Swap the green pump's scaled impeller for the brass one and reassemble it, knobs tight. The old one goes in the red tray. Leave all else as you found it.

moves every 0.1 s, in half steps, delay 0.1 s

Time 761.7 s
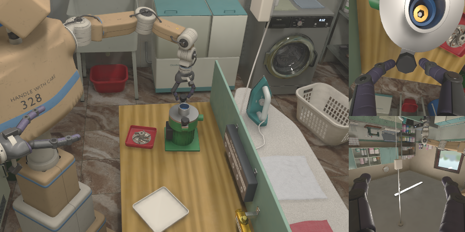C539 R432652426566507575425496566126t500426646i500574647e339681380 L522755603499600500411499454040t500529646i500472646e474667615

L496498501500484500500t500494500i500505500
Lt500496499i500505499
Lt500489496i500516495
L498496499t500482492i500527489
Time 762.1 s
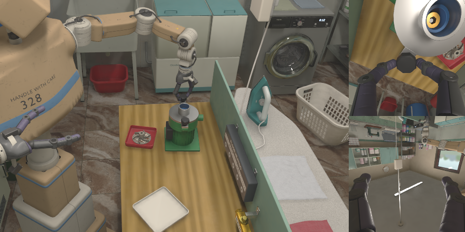C539 R432651426566507575425496566126t500426646i500574647e339681380 L522756603500600500421500438031t500523647i500475647e474668616

L498496499500508500500t500481492i500529488
L498496499500546500500t500480492i500529488
L498496499500588500500
L498496499498610499500
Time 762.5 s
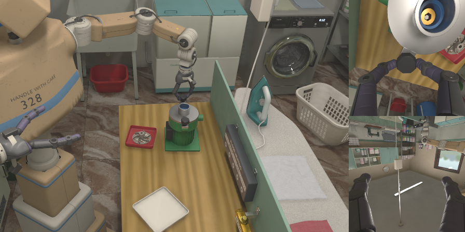C539 R432651426566507575425496566126t500426646i500574647e339681380 L522756603500600500410500457029t500522646i500477646e474667615

L498496499498614499500
L498496499500616500500
L496496499501614498500e505486497
L496496499500614500500
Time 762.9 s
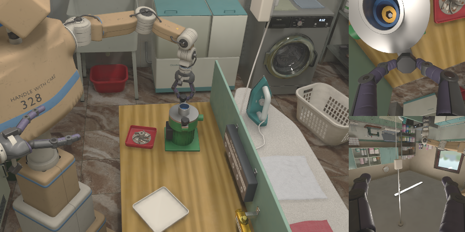C539 R432651426566507575425496566126t500426646i500574647e339681380 L522756603500600500407500537029t500522646i500477646e474667615

L496496499500616500500
L496494499500616500500
L496496499500614500500
L496496499500616500500
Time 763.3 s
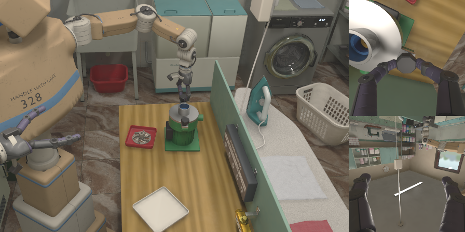C539 R432652426566507575425496566126t500426646i500574647e339680380 L522756603500600500465500594029t500522646i500477646e474664615

L496494499500616500500
L494496498500614500500
L494496498500614500500e504488493
L494496498500614500500
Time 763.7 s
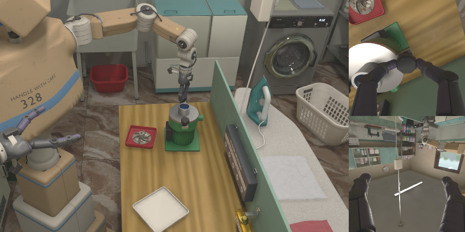C539 R432651426566507575425496566126t500426646i500574647e339680380 L522756603500600500546500589029t500522646i500477646e474663615

L494496498500614500500
L494496498501616498500
L494496500501614498500e501502498
L494496500500614500500
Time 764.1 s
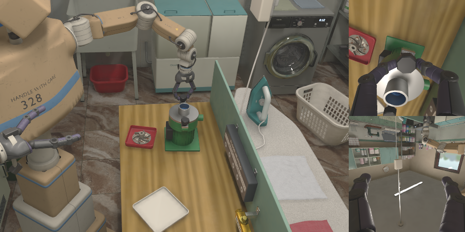C539 R432651426566507575425496566126t500426646i500574647e339681380 L522756603500600500597500526029t500522646i500477646e475661615

L496496501500616500500
L496496501500616500500
L496496501502614501500e503504497
L496496501501614498500
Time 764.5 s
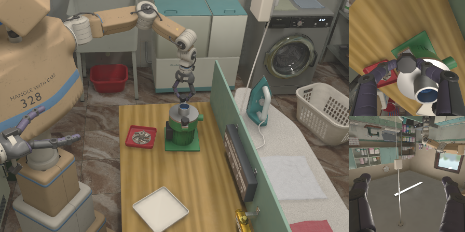C539 R432651426566507575425496566126t500426646i500574647e339680380 L522756603500600500584500445029t500522646i500477646e475660614

L496494501500612500500
L496496501500612500500e505502495
L496496501500610500500t500485495i500522492
L496496501500578500500t500495499i500508498
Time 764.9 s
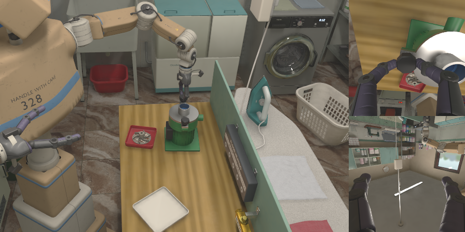C539 R432651426566507575425496566126t500426646i500574647e340681380 L522756603500600500517500401029t500522646i500477646e475661614

L496496501500542500500t500501500i500499500
L498496501500518500500t500503500i500497500
L498496501t500505500i500495500
Lt500506500i500495500
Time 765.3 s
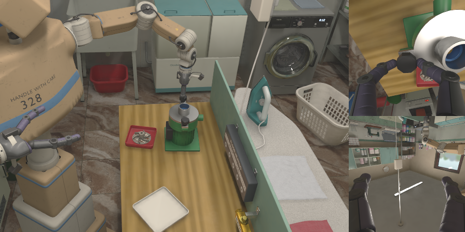C539 R432651426566507575425496566126t500426646i500574647e339681380 L522756603499600500488500401034t500525646i500475646e475661614

Lt500504500i500497500
hold
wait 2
L499496498
hold
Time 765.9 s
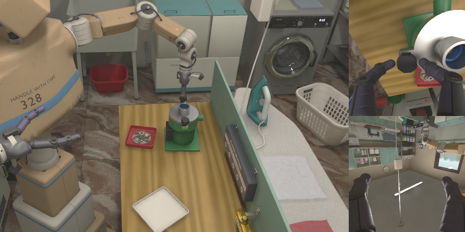C539 R432651426566507575425496566126t500426646i500574647e339681380 L522756603499600500488500401042t500530646i500471647e475661614

hold
hold
L498498501501454498500
L498498501501408498500
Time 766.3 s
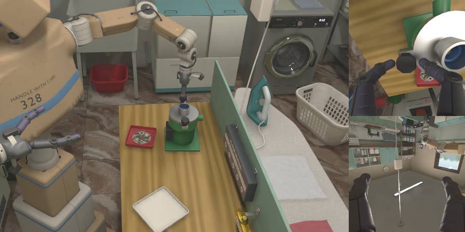C539 R432651426566507575425496566126t500426646i500574647e339681380 L522756602500600500491500400042t500530646i500471647e475661614

L496496499500388500500
L498496499500386500500
L498498499500384500500
L496498501500386500500
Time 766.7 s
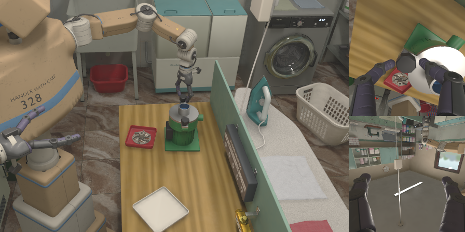C539 R432651426566507575425496566126t500426646i500574647e339681380 L522756603500600500566500425042t500530646i500471647e475663615

L496496501500384500500
L498496499500386500500
L498498499500388500500
L496498499500388500500e501504496
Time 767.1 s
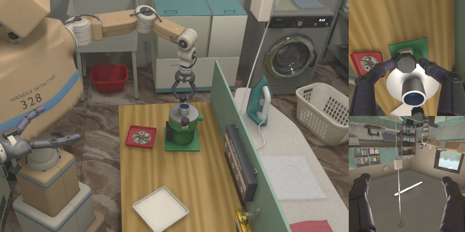C539 R432651426566507575425496566126t500426646i500574647e339681380 L522756603500600500600500498042t500530646i500471647e474665615

L496496499500384500500
L498496499500384500500
L498498501500384500500
L496498501500384500500
